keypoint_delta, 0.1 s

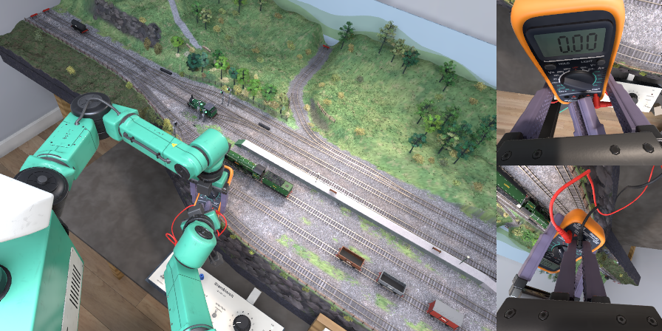R -39 811 516, 3 61 79, -91 34 -24, 8. L -31 834 541, 0 100 1, 94 0 -33, 69. Camera 936, 7 77 63, 100 -9 0

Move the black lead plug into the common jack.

R502507504494503499508498502 L500496498490500502509501496
